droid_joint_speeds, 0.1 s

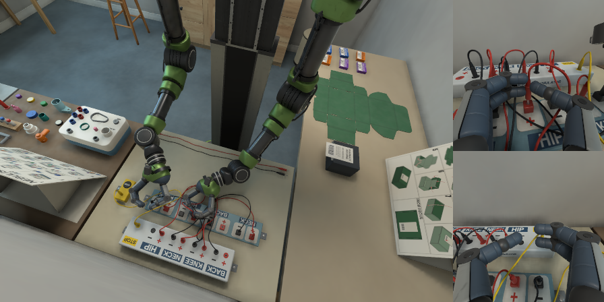R joints 1 -17 93 85 -44 2, 541 -142 128, 96 5 -27, 7 -100 4, 17, tips 0 -18 130, 12 16 131, -12 17 131. L joints -27 -10 68 135 -35 -54, 505 0 70, 98 -19 -6, -19 -98 -8, 3, tips 0 10 129, 12 -9 130, -12 -10 131. Torso joints 735. Base. Camera 664 124 810, -52 -10 -85, -28 96 6

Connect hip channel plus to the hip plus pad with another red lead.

[0.00, 0.00, 0.00, 0.00, 0.00, 0.00, 0.86, 0.000, 0.000, 0.000, 0.000, 0.000, 0.000, 0.000, 0.000, 0.000, 0.00, 0.07, -0.12, 0.03, -0.02, -0.05, 1.00, 0.000, 0.000, 0.000, 0.000, 0.000, 0.000, 0.000, 0.000, 0.000, 0.000, 0.000, 0.000, 0.00]
